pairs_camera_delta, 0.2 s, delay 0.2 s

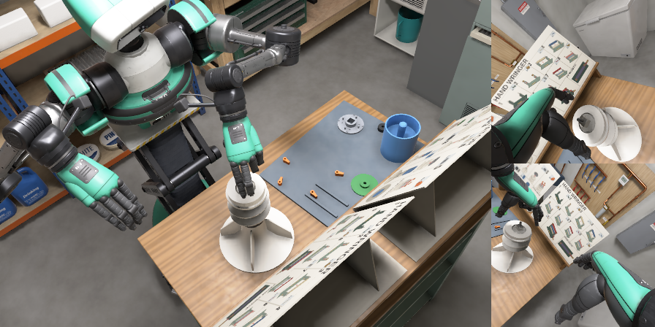R -255 80 852, 12 60 79, 85 34 -39, 96, tips 15 -12 123, 21 106 124, 4 106 125, -13 107 122, -28 104 102. L -9 20 979, 15 58 80, -20 -77 60, 96, tips 15 10 124, 23 -104 125, 6 -104 125, -10 -40 65, -22 -40 58. Base. Camera 1964, -12 -60 -79

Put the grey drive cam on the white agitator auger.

R: position x=+0 y=+0 z=+0 | L: position x=+0 y=+0 z=+0 grip=-24 thumb thumb_x=+0 thumb_y=+2 thumb_z=+0 index index_x=-8 index_y=-2 index_z=-1 middle middle_x=+0 middle_y=+60 middle_z=-46 ring ring_x=+0 ring_y=+0 ring_z=+0 little little_x=+0 little_y=+1 little_z=+1 | base forward=+0 left=+0 turn_left=+0.0
